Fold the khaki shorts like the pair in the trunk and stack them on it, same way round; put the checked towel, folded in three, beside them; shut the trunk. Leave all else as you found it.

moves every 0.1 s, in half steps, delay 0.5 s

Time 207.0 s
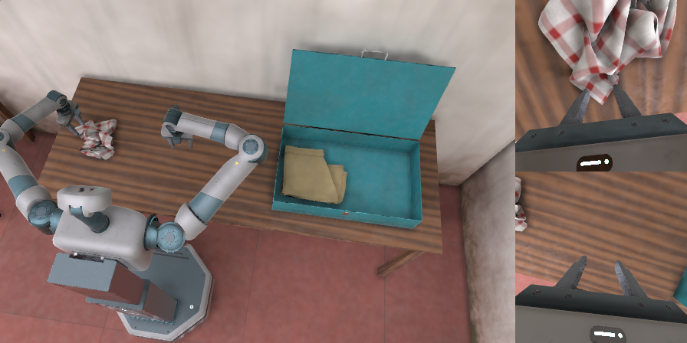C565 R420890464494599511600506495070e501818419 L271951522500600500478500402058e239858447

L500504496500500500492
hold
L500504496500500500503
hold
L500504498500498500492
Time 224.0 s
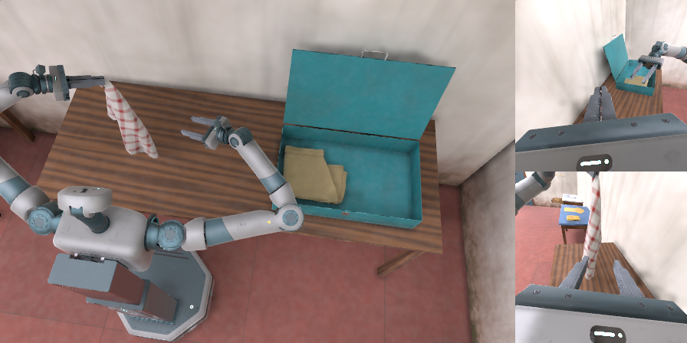C565 R434839460419538544548500588061e533843363 L362797483587534534536500407004e233813431

hold
hold
hold
hold
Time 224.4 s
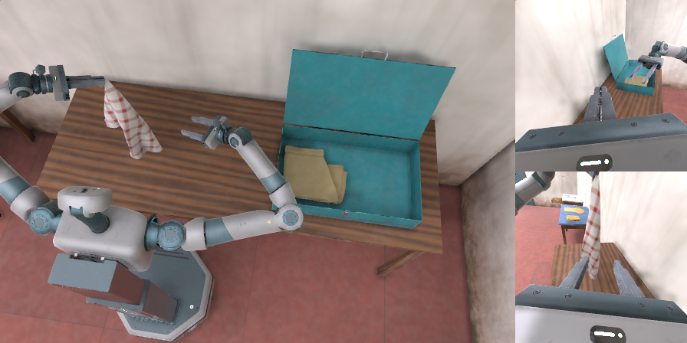C565 R434839460419538544548500588061e533843363 L362797483587534534536500407004e233813431

hold
hold
hold
hold
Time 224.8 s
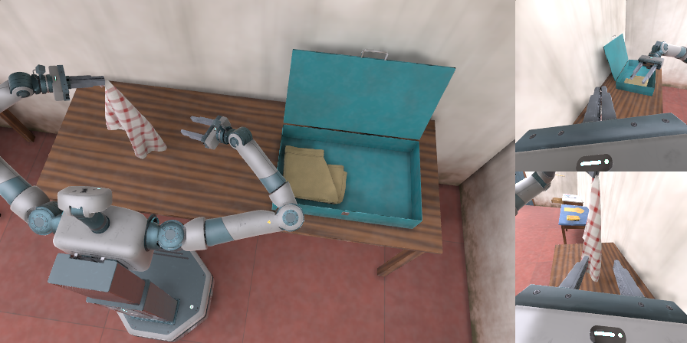C565 R434839460419538544548500588061e533843363 L362797483587534534536500407004e233813431

hold
hold
hold
hold
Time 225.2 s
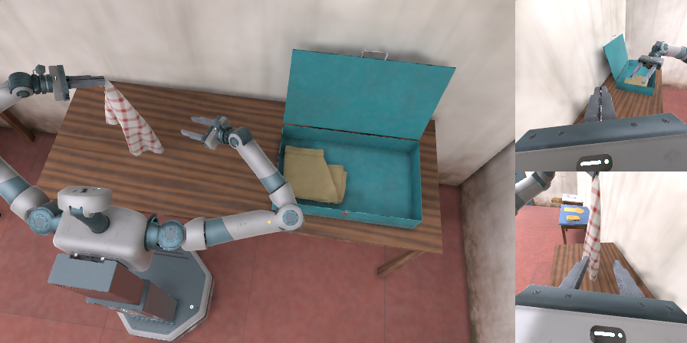C565 R434839460419538544548500588061e533843363 L362797483587534534536500407004e233813431

hold
hold
hold
hold
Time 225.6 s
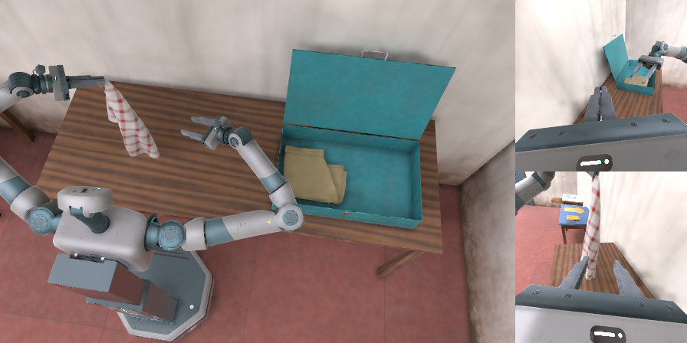C565 R434839460419538544548500588061e533843363 L362797483587534534536500407004e233813431

hold
hold
hold
hold
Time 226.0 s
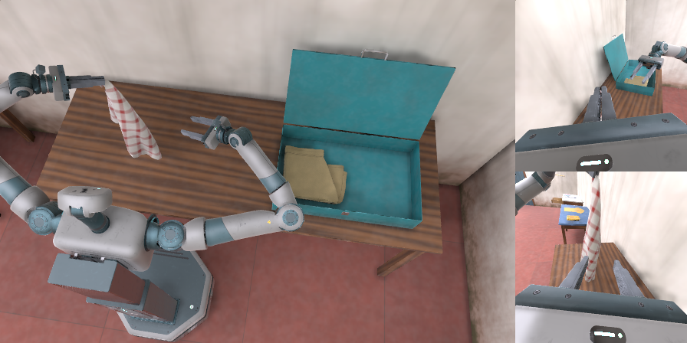C565 R434839460419538544548500588061e533843363 L362797483587534534536500407004e233813431

hold
hold
hold
hold
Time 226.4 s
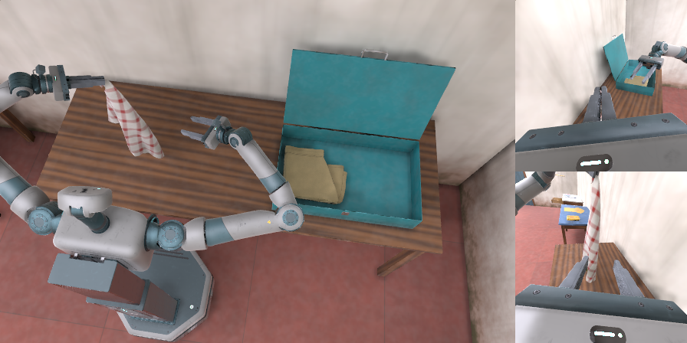C565 R434839460419538544548500588061e533843363 L362797483587534534536500407004e233813431

hold
hold
hold
hold
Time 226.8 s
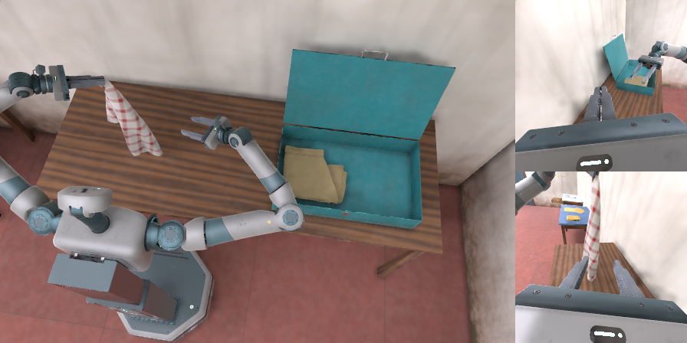C565 R434839460419538544548500588061e533843363 L362797483587534534536500407004e233813431

hold
hold
hold
hold
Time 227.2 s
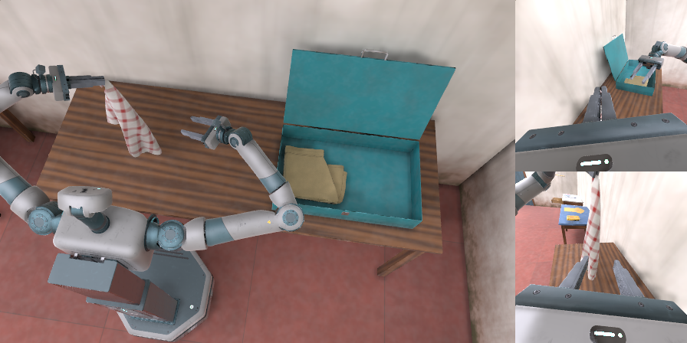C565 R434839460419538544548500588061e533843363 L362797483587534534536500407004e233813431

hold
hold
hold
hold
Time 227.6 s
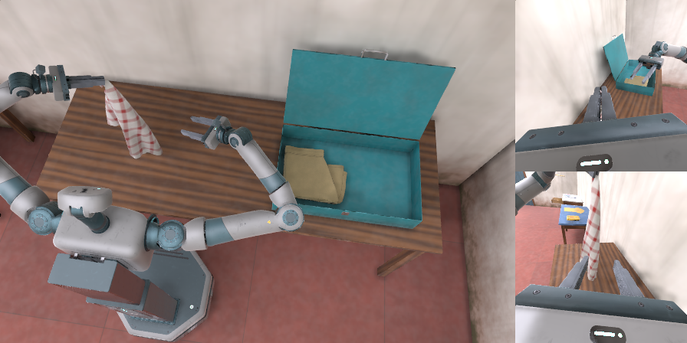C565 R434839460419538544548500588061e533843363 L362797483587534534536500407004e233813431

hold
hold
hold
hold
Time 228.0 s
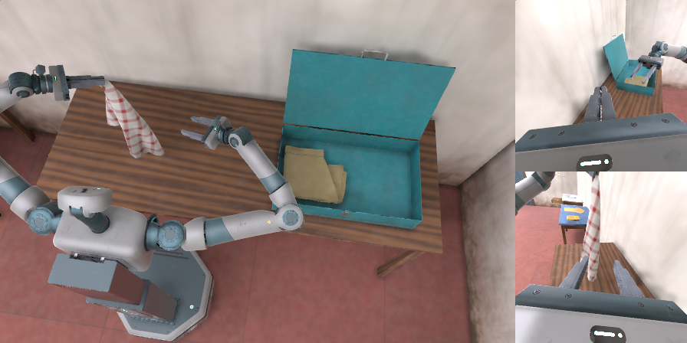C565 R434839460419538544548500588061e533843363 L362797483587534534536500407004e233813431

hold
hold
hold
hold
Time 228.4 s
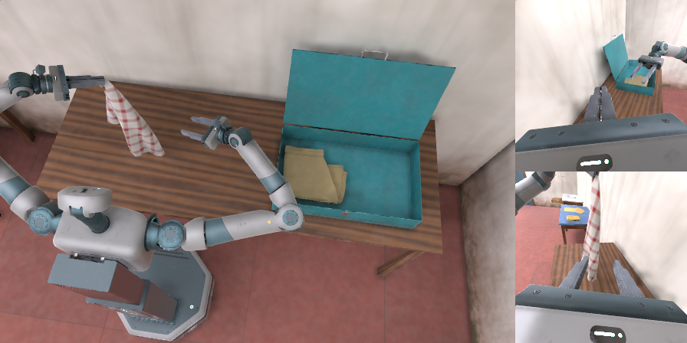C565 R434839460419538544548500588061e533843363 L362797483587534534536500407004e233813431

hold
hold
hold
hold
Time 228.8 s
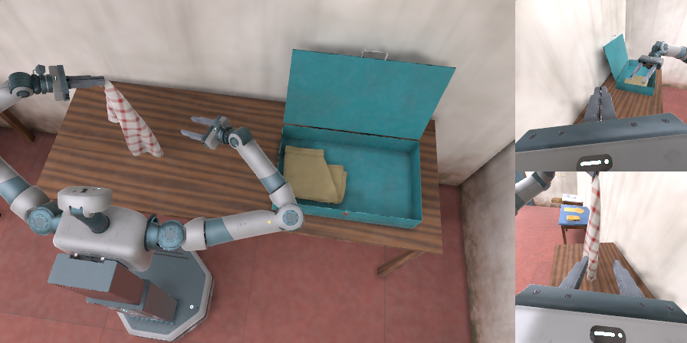C565 R434839460419538544548500588061e533843363 L362797483587534534536500407004e233813431

hold
hold
hold
hold
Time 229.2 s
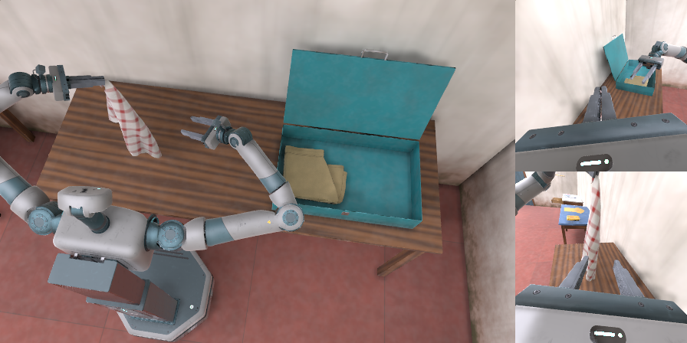C565 R434839460419538544548500588061e533843363 L362797483587534534536500407004e233813431

hold
hold
hold
hold
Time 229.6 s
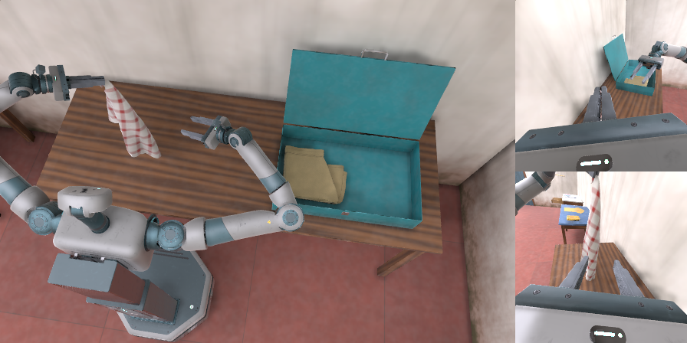C565 R434839460419538544548500588061e533843363 L362797483587534534536500407004e233813431

hold
hold
hold
hold
